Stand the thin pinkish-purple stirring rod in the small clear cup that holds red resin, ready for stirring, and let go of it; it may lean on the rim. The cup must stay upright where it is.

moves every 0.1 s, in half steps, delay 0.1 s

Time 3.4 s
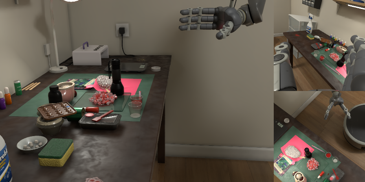C520 R557542527418509444443479579152t500408676i530590678m500590678r470590678e642441567

hold
Ri500503499r500503499
Ri500513494r500513494
Ri500520490r500520490
Ri500528483r500528483
Ri500522485r500522485
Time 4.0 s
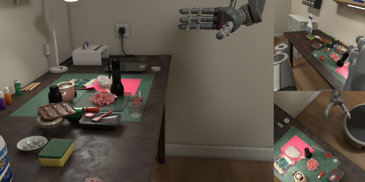C520 R557542528418509444443479579152t500408676i530606671m500590678r470606671e642441567

Ri500512491r500512491
Ri500506495r500506495
hold
Rt500501500m500499500
R497500501499502497500t500509500i500502498m500491500r500502498
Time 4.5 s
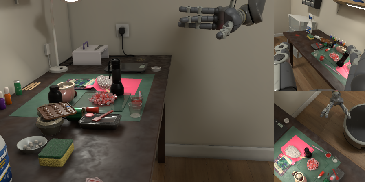C520 R557542528418509444443479579152t500407676i530623659m500590678r470623659e642441567

R493500500499504494500t500512500m500488500
R486504500497506486500t500511499m500489499
R477508502496508481500t500509499m500490499
R472510503496510476500t500508500m500489500
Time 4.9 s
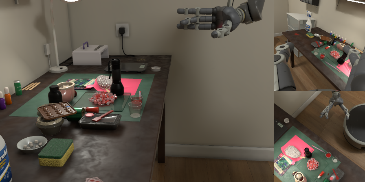C520 R554543528417515446445484582134t500420676i530622659m500577678r470622659e641439564

R472512503495512475500t500507500m500488500
R472514503495516475500t500507500m500488500
R472516503496516473500t500507500m500488500
R473516501496516473500t500507500m500488500
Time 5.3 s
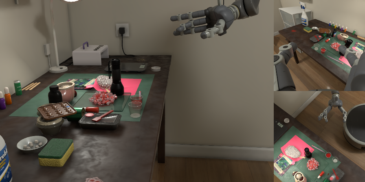C520 R548546529416528454451498587111t500428676i530622659m500563678r470622659e638434556

R475516502495516475500t500508500m500488500
R475518502496518476500t500509500m500488498
R475520502496518476500t500509500m500488493
R475520502495518478500t500510499m500488487
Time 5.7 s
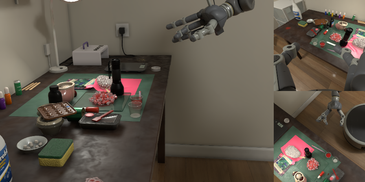C520 R542551530417542463463510592088t500436676i530622659m500548677r470622659e635430547

R475520502495520478500t500510500m500487485
R475520502498522477500t500510500m500489489
R476520501498520477500t500509498m500490494
R476520501497520479500t500511491m500491498
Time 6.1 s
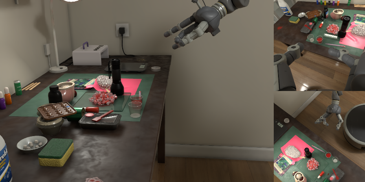C520 R536556530421555473480518596061t500447676i530622659m500532661r470622659e631428540

R473522504496522481500t500512487m500494500
R475522502497522479500t500512484m500495500
R476522501499522480500t500512489m500495500
R477522502498524482500t500509494
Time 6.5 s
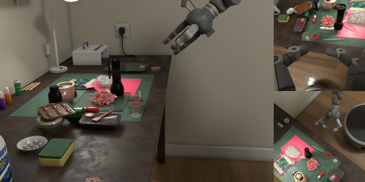C520 R530561531427566483499523597038t500463661i530622659m500524660r470622659e628428535

R477522502498524482500t500507498m500498500
R476522501499524483500t500505500
R476524501499526483500t500505501
R476524501501526484500t500503500i500502498m500498499r500502498
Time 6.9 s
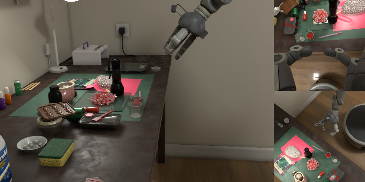C520 R525567531434575495520524595027t500471657i530622659m500521660r470622659e622429529

R477524502501524484500t500505498i500499500m500492496r500499500e461514439
R476524501500526486500t500501499i500502498m500498499r500502498
R476524501502526487500t500505499i500501499m500494498r500501499
R477524502502526487500t500502501i500505496m500505502r500505496
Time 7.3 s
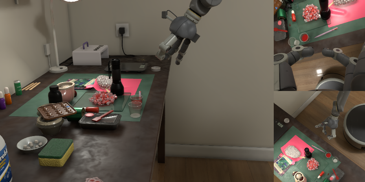C520 R520573532444583506541521589019t500475657i530619662m500517658r470619662e614433518

R477526502502526487500
R477526502503528488500i500505496m500505502r500505496
R477526502503528488500i500504496r500504496e465534451
R477526499505528489500i500502498r500502498e467536466
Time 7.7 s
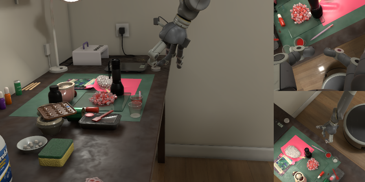C520 R516578532455588517560516578021t500476658i530623659m500521660r470623659e606439506

R478526505505528489500e466540471
R477526502505528489500e467542474
R478528500507526490500e467544481
R479528503505526492500e468548486
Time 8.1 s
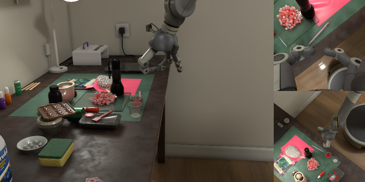C520 R511584533468590528576507564021t500477658i530624657m500521660r470624657e599447501

R479528503505528492500e469550492
R478528500507528493500e467554495
R478528500509528494500e468558498
R480530501509528494500e469564499
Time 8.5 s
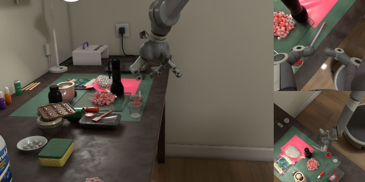C520 R506591534481590538588499547021t500477658i530625657m500521660r470625657e592458499

R481530500509526494500e470568502
R483530501509524494500e472570503
R484530502510524495500e473574504
R486530503509520497500e480568506
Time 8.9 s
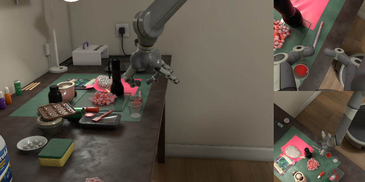C520 R503597534494588547596492528021t500477658i530625657m500521660r470625657e585473500

R490526501506514499500e485554505
R496520499503506499500e492534505
R497512501e496518507
Re497506505
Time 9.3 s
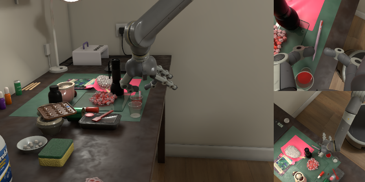C520 R501603534500586551598489518021t500477658i530624657m500521660r470624657e582485501

R502502501500500500500
hold
hold
R500500500t500501500
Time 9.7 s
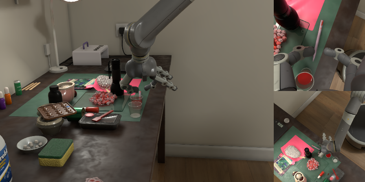C520 R501603534500586551598489518021t500477658i530624657m500521660r470624657e582486502

R499508497i500499501m500498500r500499501
R498516492497500501500t500503499i500495505m500495498r500495505e497514512
R498526492496500499500t500501500i500500499m500499500r500500499e496522524
R497530493496500499500i500501499m500501501r500501499e496528524
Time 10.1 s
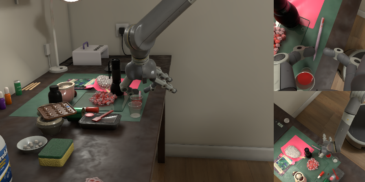C520 R501606533500587550598489518017t500478657i530622659m500518659r470622659e581488503

R499532494496500499500i500503497r500503497e497528519
R501526496e497522515
R501518498497500501500
R500512500
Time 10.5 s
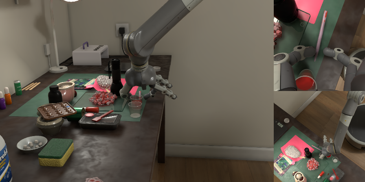C520 R500612532501588548598489518018t500479657i530624657m500520660r470624657e580494507

Rt500499501
Rt500498502
Rt500503502m500495500
hold
Rm500495500
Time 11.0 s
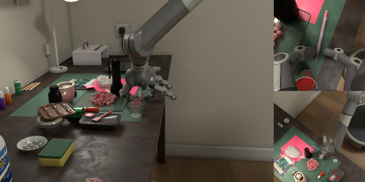C520 R500612532500588547598490519016t500480656i530624657m500519660r470624657e580494508

Rt500503502m500495500
Rm500495500
Rt500502502m500495500
Rt500503501m500495500
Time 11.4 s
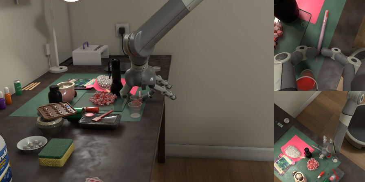C520 R500612532500588547598491519005t500484657i530624657m500512660r470624657e580494508

Rt500498501m500499499
Rt500502498i500497503m500492495r500497503
R504510501t500507496i500494505m500486491r500494505
Rt500510495i500493506m500483489r500493506
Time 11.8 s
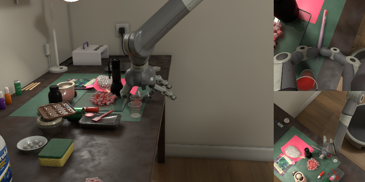C520 R500612532500588547598490519002t500484657i530624657m500510660r470624657e580494508

Ri500492506r500492506
R504504501i500492506m500482489r500492506e499504504
R504500501t500510495i500492506r500492506e499502509
R504490501i500492505r500492505e500494514
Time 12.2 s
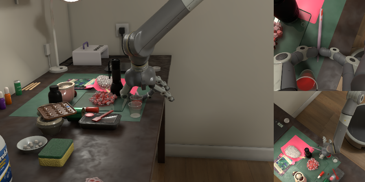C520 R500612532500588547598490519001t500485656i530615665m500509660r470615665e580494508

R503474499t500511494i500492505r500492505e503484521
R500460500t500508496i500492505m500488493r500492505e503478521
R500454500t500505498i500492505m500493496r500492505e505472518
R502460501i500492504r500492504
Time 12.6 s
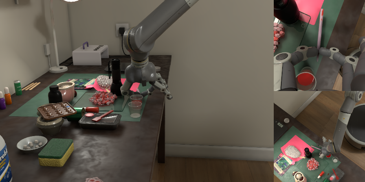C520 R500607532500588547598490519001t500485657i530606671m500509660r470606671e581491512

R500466500i500493503r500493503
R500478500t500505497i500495502r500495502
Ri500496502r500496502
hold
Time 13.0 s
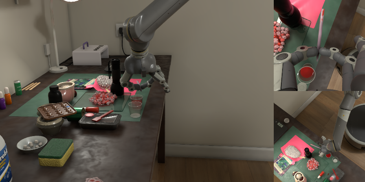C520 R500600532500588547598490519001t500485658i530597675m500509660r470597675e582485514

hold
R502492501495504504500
R502480501488510511500
R500464500481516518500t500506496m500492495
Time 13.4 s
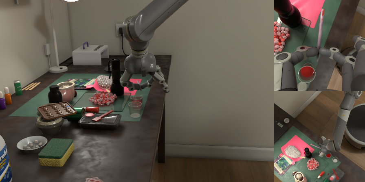C520 R500599532500589546598491518001t500485658i530594677m500509660r470594677e583485514

R499456497473522523500t500505497m500493496
R499450494466526523500t500506496m500492495e538440573
R498446489463528524500e542448582
R495448485461528523500t500507496i500501500m500490494r500501500e545460582
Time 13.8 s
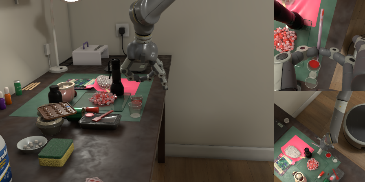C520 R500590531491595529600509502001t500485658i530594677m500509660r470594677e589472525

R494452477458528520500t500508495m500488493e542474578
R491456473457528518500t500509494m500486492e541488577
R491460470457528515500t500510494m500485491e538504580
R490466465456528512500t500511493m500483489e536522581
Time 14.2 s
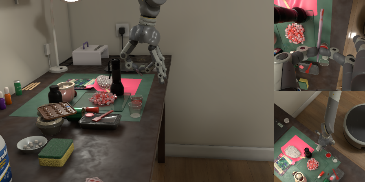C520 R498580525479598503595521476001t500485657i530595677m500509660r470595677e598465542

R486470462456528509500e532536576
R486478460456526509500t500513493m500482489e526544567
R485484457457524508500e523552560
R487494461460520503500e515554546
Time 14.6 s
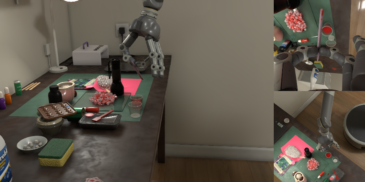C520 R495573516469592478585516450001t500485658i530595677m500509660r470595677e604471557

R487504468467516503500e510552535
R493510478480510501500e507544526
R498512489490504501500e503534517
Rt500510493m500483490
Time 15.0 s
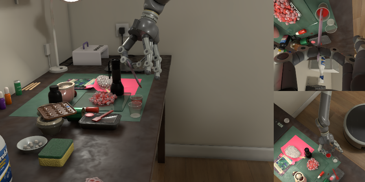C520 R493573509464585461578504437001t500486658i530595677m500510661r470595677e606481565

Rt500507495i500499500m500488493r500499500
Rt500505496m500491495
hold
hold
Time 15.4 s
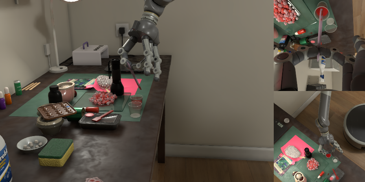C520 R493574508463584460577504437001t500486658i530594677m500510661r470594677e607483566

R495504492t500506496
R488508485498502499500
R483520482
R484532485500502500500
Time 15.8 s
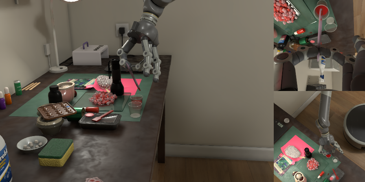C520 R491574507464584460577503436001t500486658i530594677m500510661r470594677e605484564

R490540489500502500500
R495540497
R502538501498502499500
R505532503
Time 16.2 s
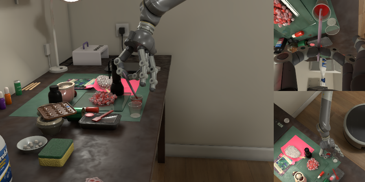C520 R489583504464584460576502435001t500486658i530594677m500510661r470594677e602489562

R505522503
R502512504
hold
hold
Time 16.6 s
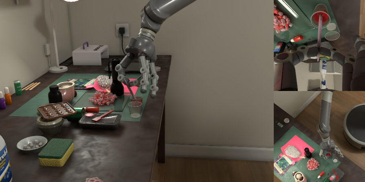C520 R490588505464584460576502435001t500486658i530594677m500510661r470594677e602492562

R500500500
hold
hold
hold
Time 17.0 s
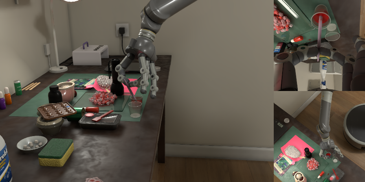C520 R490588505464584460576502435001t500486658i530594677m500510661r470594677e602493562

Rt500503498m500495498
Rt500501500m500499500
Rt500499500m500501500
Rt500497500m500503500
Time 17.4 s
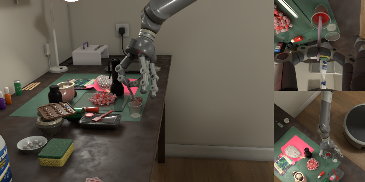C520 R490588505464584460576502435001t500485658i530594677m500510661r470594677e602493562

Rt500495500m500505500
Rt500493500i500509496m500509500r500509496
Rt500496500i500517491m500507499r500517491
Ri500521488m500504499r500521488
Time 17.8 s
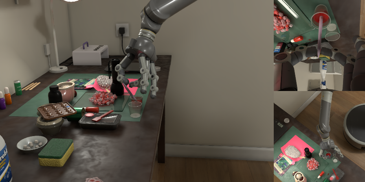C520 R490588505464584460576502435010t500481658i530596676m500515661r470596676e602492562

Ri500519486m500501499r500519486
Ri500512491r500512491
R502496501t500494500m500506500
R505492503t500486500i500503497m500515500r500503497
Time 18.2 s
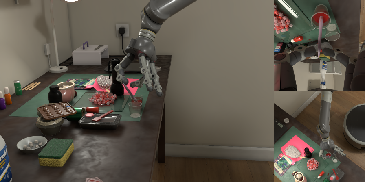C520 R490588505464584460576502435016t500479658i530617663m500518660r470617663e602492562

R507482507t500483503i500505496m500517503r500505496
R511470512
R515462517i500504497r500504497
R518456519i500505496r500505496
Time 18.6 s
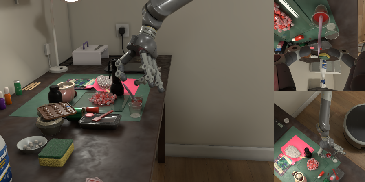C520 R491584507464584460576502435046t500465660i530620662m500534662r470620662e603489564

R518450519r500504496
R518450519500500500500i500503497r500503497
R517452518r500503497
R515454517i500503497r500504496
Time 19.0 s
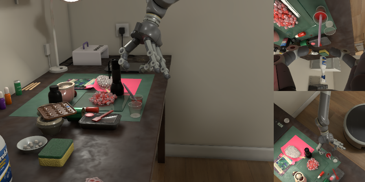C520 R495574511463584460576502435051t500461661i530623659m500536663r470622660e609482568

R513460516
R511470512i500504496
R507482507
hold
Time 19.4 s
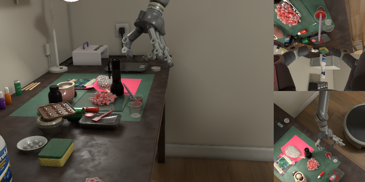C520 R498565514463584460576502435051t500461661i530622660m500536663r470622660e613477570

Ri500504496
hold
hold
hold
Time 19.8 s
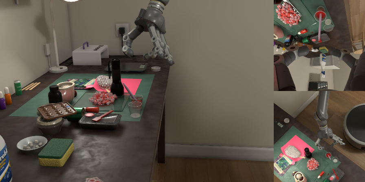C520 R498565515463584460576502435051t500462661i530622660m500536663r470622660e614476570

hold
hold
hold
hold
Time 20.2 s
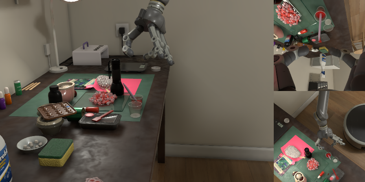C520 R498565515463584460576502435051t500462661i530622660m500536663r470622660e614476570

hold
hold
hold
hold
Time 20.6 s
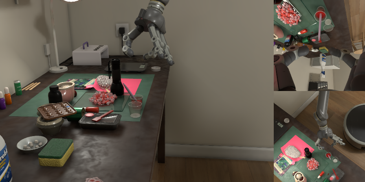C520 R498565515463584460576502435051t500462661i530622660m500536663r470622660e614476570

hold
hold
hold
hold
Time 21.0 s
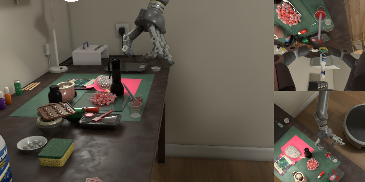C520 R498565515463584460576502435051t500462661i530622660m500536663r470622660e614476570

done
